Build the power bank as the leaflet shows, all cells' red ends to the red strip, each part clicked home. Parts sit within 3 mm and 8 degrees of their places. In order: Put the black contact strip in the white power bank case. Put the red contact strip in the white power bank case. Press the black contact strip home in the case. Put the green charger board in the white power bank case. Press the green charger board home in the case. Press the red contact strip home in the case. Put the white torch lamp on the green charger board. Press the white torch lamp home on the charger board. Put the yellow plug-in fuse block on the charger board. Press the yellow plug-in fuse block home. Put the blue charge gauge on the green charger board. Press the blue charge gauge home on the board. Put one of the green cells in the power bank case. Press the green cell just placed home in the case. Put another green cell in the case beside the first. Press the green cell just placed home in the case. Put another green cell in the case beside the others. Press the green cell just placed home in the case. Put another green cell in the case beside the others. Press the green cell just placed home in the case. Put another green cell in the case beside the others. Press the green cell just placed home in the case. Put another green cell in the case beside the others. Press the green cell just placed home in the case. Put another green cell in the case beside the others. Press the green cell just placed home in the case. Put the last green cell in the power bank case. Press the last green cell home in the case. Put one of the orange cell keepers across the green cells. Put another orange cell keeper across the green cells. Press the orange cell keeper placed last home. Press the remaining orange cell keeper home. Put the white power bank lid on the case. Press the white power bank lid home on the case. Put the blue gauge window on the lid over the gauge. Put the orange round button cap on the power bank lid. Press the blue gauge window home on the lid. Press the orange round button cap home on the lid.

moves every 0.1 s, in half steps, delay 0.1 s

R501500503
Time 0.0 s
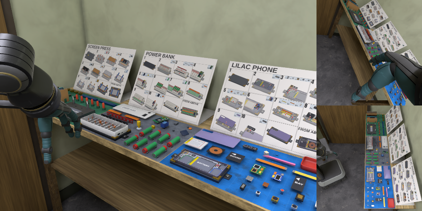C522 R450564358500600500517500598081t513490603i518589604m503590605e372523317

R501494503
R501480503e500482500
R499466502e500466500
R499460502e500454500
R499468502e500462500
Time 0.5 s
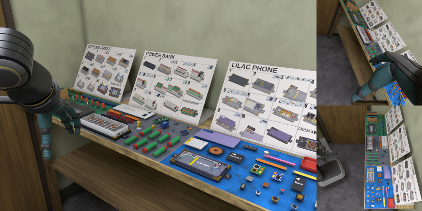C522 R450562358500600500517500598081t513490603i518589604m503590605e372521317

hold
R501492503
hold
hold
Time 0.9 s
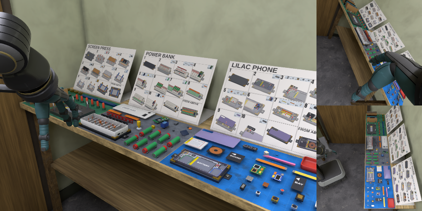C522 R450558358500600500517500598081t513490603i518589604m503590605e372516317

hold
hold
B505498495
B514494484
B526488470
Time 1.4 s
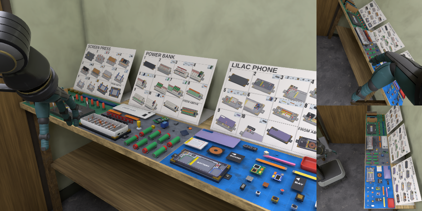C522 R450557358500600501518499598081t513490603i518589604m503590605e372516317

B537482458
B546477448
B552474440
B557472435
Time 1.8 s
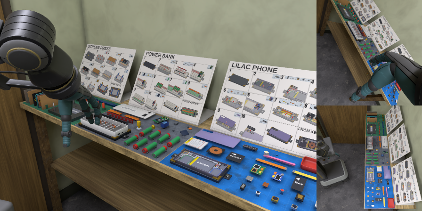C522 R463557361500600500529500596081t513490603i518589604m503590605e381516329

B558471432
B557471433
B554473437
B549476445
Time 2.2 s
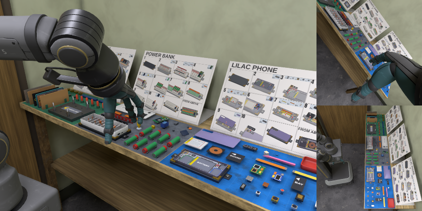C522 R484557362500600500547500588081t513490603i518589604m503590605e397516346

B540480454
B530485465
B519491478
B508497491
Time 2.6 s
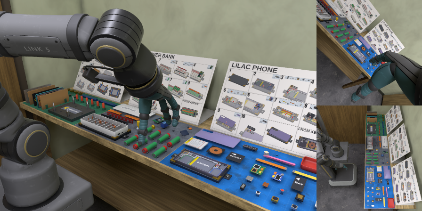C522 R500558360500600500559500581081t513490603i518589604m503590605e411516357

hold
hold
hold
hold
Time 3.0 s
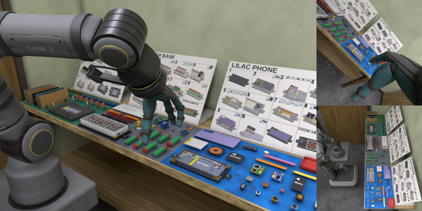C522 R500557359500600500560499580081t513490603i518589604m503590605e412516358

R490508535
R476516568
R461524607
R452528628e433504524
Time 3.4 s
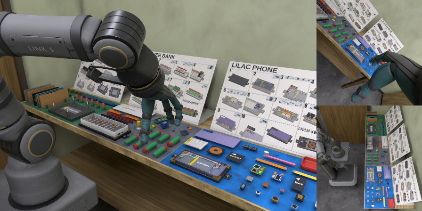C522 R499559363500600500560499580081t513490603i518589604m503590605e410516359

R447530640e434502533
R445532644e439502541
R445534646e444502544
R445534646e451504544
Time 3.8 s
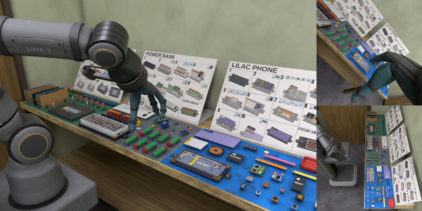C522 R491563385501600500560500580081t513490603i518589604m503590605e399516364

R445534646e458506537
R445534646e466506529
R445534646e479506513
R445534646502500501500e493502506
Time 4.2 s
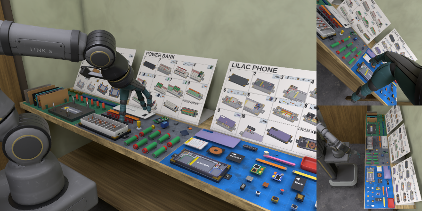C522 R481569410500600499561500580081t513490603i518589604m503590605e391517371

R445534646
R445532646
R445532646
R444532648
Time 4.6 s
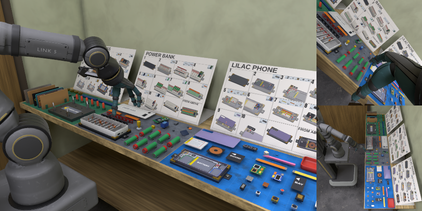C522 R472575434500600499561501579081t513490603i518589604m503590605e391517373

R444532648
R444532648
R444532648
R445530644502500501500
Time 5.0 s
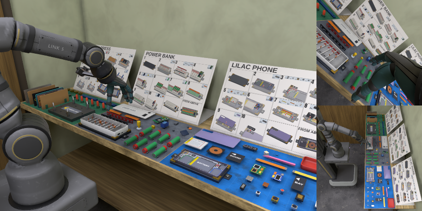C522 R462581458500600499561501579081t513490603i518589604m503590605e397513380

R456524620
R466516590504500502500
R476510568
R480510557
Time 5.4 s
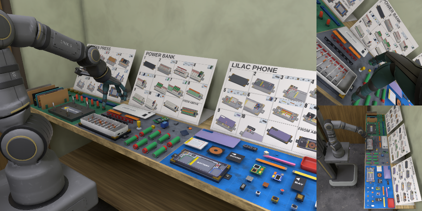C522 R454586478500600498561501579081t513490603i518589604m503590605e407511391

R480510552502498501500e606498512
R479506559e649508513
R476506572504500500500e653524533
R473514589
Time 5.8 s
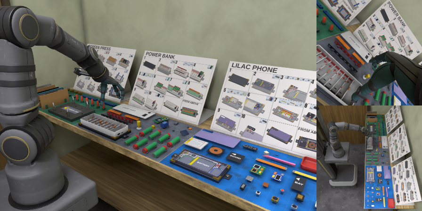C522 R450588487499600498561502580081t513490603i518589604m503590605e423510394

R471522590
R472524582
R478518556
R489510532
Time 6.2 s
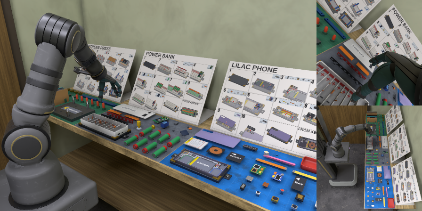C522 R445591501500600500561501579081t513490603i518589604m503590605e440517405

hold
hold
hold
hold
hold
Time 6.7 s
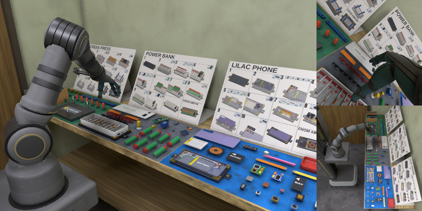C522 R444592505500600500561500579081t513490603i518589604m503590605e442519410

R503498499
R503496499
hold
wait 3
Re520508500
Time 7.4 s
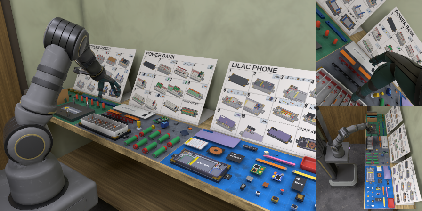C522 R444592505500600500561500579081t513490603i518589604m503590605e442519409

R501500498e543522501
Re565536501
Re574546505
Re577556507
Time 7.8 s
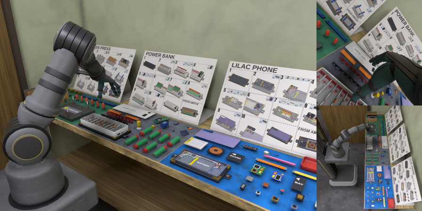C522 R444592505500600500561500579081t513490603i518589604m503590605e447522409

Re576566510
Re573576513
Re568584518
Re560590521
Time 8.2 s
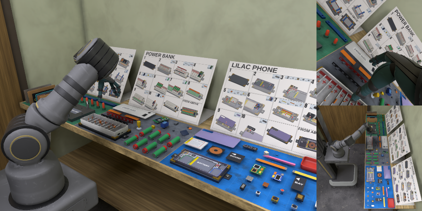C522 R444592505500600500561500579081t513490603i518589604m503590605e460532411

Re550586521
R503500499
hold
hold
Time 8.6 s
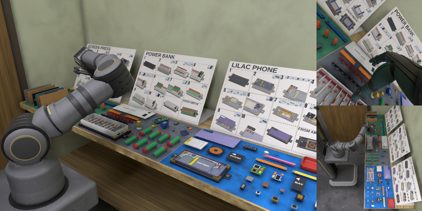C522 R444592505500600500561500579081t513490603i518589604m503590605e469546414

hold
R505526504t500502501i500498501m500497500
R509552510t500508501i500492501m500492500e506524511
R512580514t500511501i500489501m500488500e509534515
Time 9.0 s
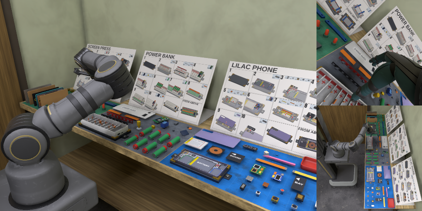C522 R444594505500600500561500579081t513491604i518588605m503588605e469547414

R513590516t500513500i500488500m500488500e510540517
R513584514t500511500i500489500m500488500
R511570511t500512500i500489500m500488500
R508544508t500514500i500489500m500488500
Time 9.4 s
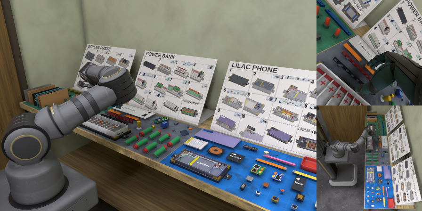C522 R446608508500600500561500579054t513506604i518572606m503573605e471553417

Rt500513500i500489500m500488500
Rt500511500i500488500m500488500
Rt500510500i500488500m500489500
Rt500505500i500494500m500495500
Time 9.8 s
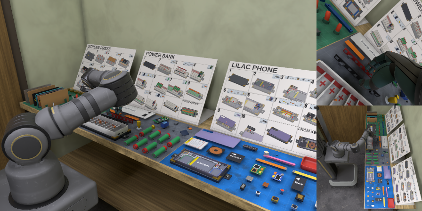C522 R447612509500600500561500579025t513520605i518558606m503558606e471555418

Rt500504500i500496500m500496500
Rt500501499i500497499m500499499
Rt501513496i500490497m500494498
Rt500501500i500499500m500499500
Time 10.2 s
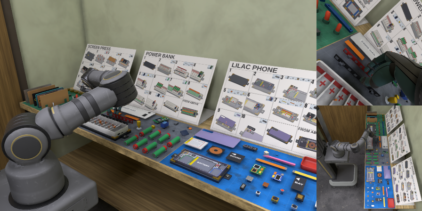C522 R447612509500600500561500579014t513526604i518551605m504553605e471555418

R500506500t501509497i500494498m500497499
R500516500t499496502i500505501m500502501
R501524498i500504501
R501528498
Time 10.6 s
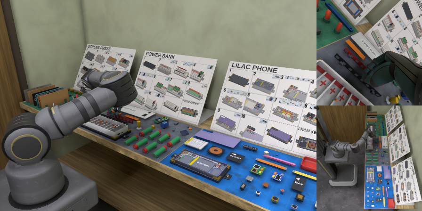C522 R447614509500600500561500579007t513530604i518549604m503551605e471555418

R501520498
R500512500
hold
hold
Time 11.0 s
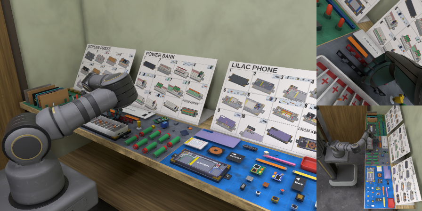C522 R447617509500600500561500579012t512527605i518552605m503552605e471556419

hold
Rt500506500i500496500m500496500
Rt500507500i500495500m500495500
Rt500507500i500495500m500495500
Rt500506500i500494500m500495500
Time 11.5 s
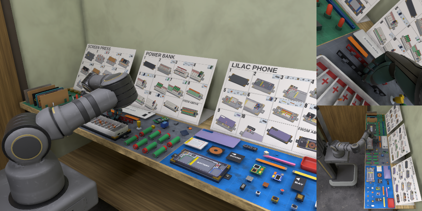C522 R447617509500600500561500579004t512532605i518548606m503548605e471556419

R501498498i500494500m500495500
R501492498t501504498i500498499m500499499
R500486500t501507497i499497498m500499499
R500476500i499498498e501500498
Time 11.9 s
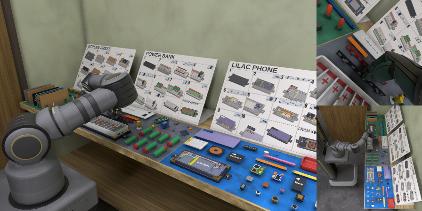C522 R447616509500600500561500579000t512534605i518544606m503545605e471556418

R500472500t501510497i500497498m500497499e500494496
Rt501509498e502498494
R503488499
hold
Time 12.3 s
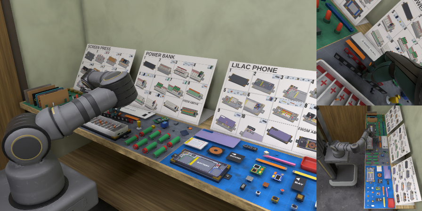C522 R447613509500600500561500579000t512534605i518542605m503545605e471555418

hold
hold
R492476488499502502500
R481456472501504503500
R460452446500506504500
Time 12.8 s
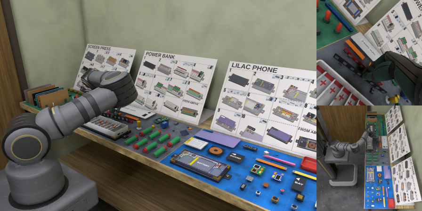C522 R447612508500600500561500579000t512535605i518542605m503545605e471555418

R443466424500510504500e505472467
R435482414499512506500e506478470
R436494414499512506500e504484476
R447508430500510504500e503488484
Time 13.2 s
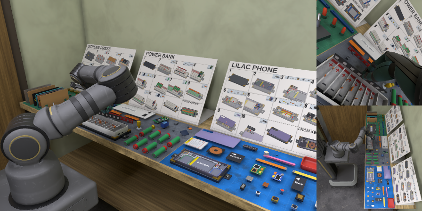C522 R438605498497600501565501576000t512535605i518542605m503545605e472550413

R462518447e505496489
R477516468499504502500
hold
hold
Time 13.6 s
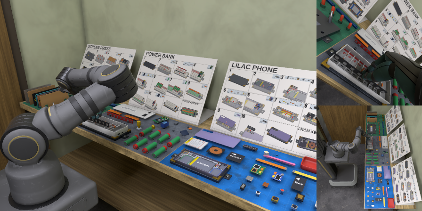C522 R431607488495600501568502573000t512535605i518542605m503545605e472549411

R501500498
hold
hold
R500504500
R500510500
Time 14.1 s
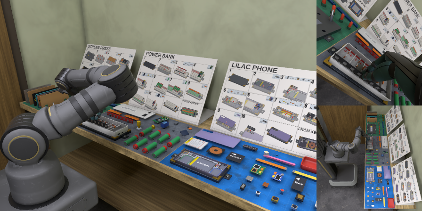C522 R430608487495600501568503573000t512535605i518542605m503545605e472549411

R500514500
R502514501
R502514501
R500512500502500501500
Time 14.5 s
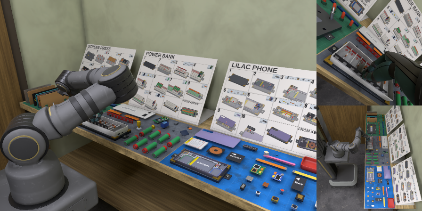C522 R430610487495600501568503573000t512535605i518542605m503545605e472549411

R501508498
R501504498
hold
hold
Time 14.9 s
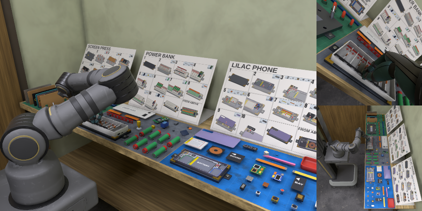C522 R430611487495600501568503573000t512535605i518543606m503545605e472550411

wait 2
Rt500504499i500499500m500498500
Rt500499500i500501500m500499500
Rm500501500
Rt500499500i500502501m500502500
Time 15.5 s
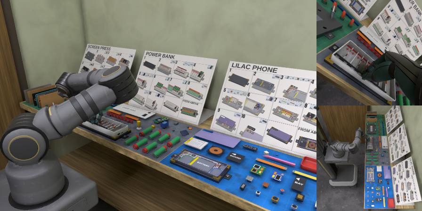C522 R430611487495600501568503573000t512534606i518543606m503545606e472550411

Rt500499500i500504501m500503500
Rt500498500i500504501m500504500
Rt501493499i500509500m500508500
Rt501494499i500507499m500505499
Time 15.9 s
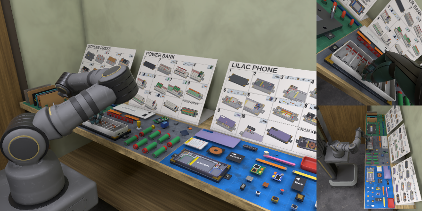C522 R430611487495600501568503573002t512532606i518545606m503548606e472550411

Rt501496499m500502500
hold
hold
hold
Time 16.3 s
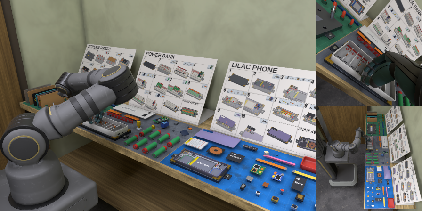C522 R430611487495600501568503573013t513527604i518552605m503552606e472550411

R502492501i500499500
R504478502
R515470517500498500500
R533476540499496497500
R555486571499492497500e497512516
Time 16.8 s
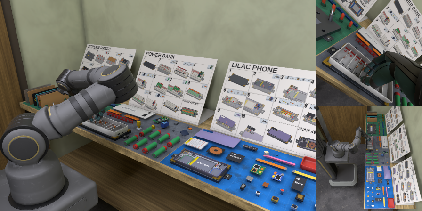C522 R431608488495600501568503573013t513526604i518551605m503552606e472549411

R573496594498490495500e496522529
R581500606500490496500e493528536
R584504605501490494500e489528541
R573512590501490494500e488526538
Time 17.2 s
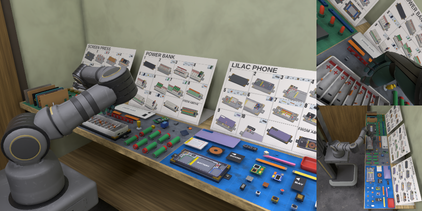C522 R443607504497600500564502577013t513526604i518551605m503552606e471551415

R556526567e490528533
R534530543e494524524
R517524522501498498500
hold
